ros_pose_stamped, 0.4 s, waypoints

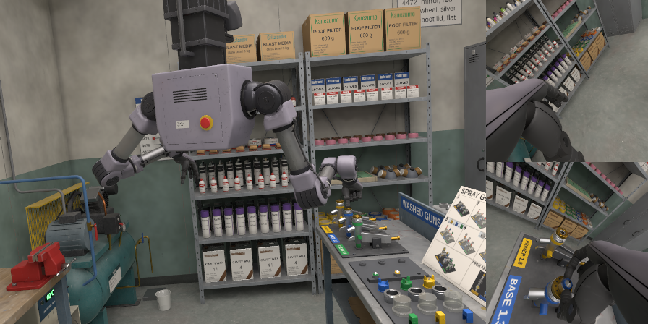R 526 -348 140, -3 1 -100, 100 5 -3, 7, tips 15 31 108, 22 62 109, 5 43 66, -12 41 58, -27 38 54. L 401 362 283, 0 0 -100, -100 0 0, 96, tips 15 12 123, 26 -105 124, 5 -106 125, -16 -106 122, -40 -102 103. Base. Camera -1134 -683 583, 89 44 -13, 43 -90 -8
right_pose: {position: {x: 0.5256, y: -0.3483, z: 0.1397}, orientation: {x: -0.691, y: -0.723, z: 0.007, w: 0.013}}
right_gripper: {position: 0.0069}
right_thumb: {thumb_x: 0.0149, thumb_y: 0.0306, thumb_z: 0.1078}
right_index: {index_x: 0.0222, index_y: 0.0616, index_z: 0.1093}
right_middle: {middle_x: 0.0050, middle_y: 0.0434, middle_z: 0.0658}
right_ring: {ring_x: -0.0116, ring_y: 0.0410, ring_z: 0.0580}
right_little: {little_x: -0.0272, little_y: 0.0378, little_z: 0.0538}
left_pose: {position: {x: 0.4007, y: 0.3621, z: 0.2827}, orientation: {x: 0.707, y: -0.707, z: 0.000, w: 0.000}}
left_gripper: {position: 0.0960}
left_thumb: {thumb_x: 0.0150, thumb_y: 0.0120, thumb_z: 0.1231}
left_index: {index_x: 0.0259, index_y: -0.1054, index_z: 0.1244}
left_middle: {middle_x: 0.0050, middle_y: -0.1062, middle_z: 0.1253}
left_ring: {ring_x: -0.0161, ring_y: -0.1063, ring_z: 0.1217}
left_little: {little_x: -0.0397, little_y: -0.1020, little_z: 0.1032}
base: {forward: 0.0000, left: 0.0000, turn_left: 0.000}

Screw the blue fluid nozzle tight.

right_pose: {position: {x: 0.5221, y: -0.3481, z: 0.1399}, orientation: {x: -0.923, y: -0.385, z: 0.006, w: 0.012}}
right_gripper: {position: 0.0000}
right_thumb: {thumb_x: 0.0169, thumb_y: 0.0415, thumb_z: 0.1038}
right_index: {index_x: 0.0212, index_y: 0.0495, index_z: 0.1033}
right_middle: {middle_x: 0.0050, middle_y: 0.0444, middle_z: 0.0628}
right_ring: {ring_x: -0.0115, ring_y: 0.0418, ring_z: 0.0564}
right_little: {little_x: -0.0274, little_y: 0.0395, little_z: 0.0514}
left_pose: {position: {x: 0.4007, y: 0.3622, z: 0.2827}, orientation: {x: 0.707, y: -0.707, z: 0.000, w: 0.000}}
base: {forward: 0.0002, left: 0.0001, turn_left: 0.000}
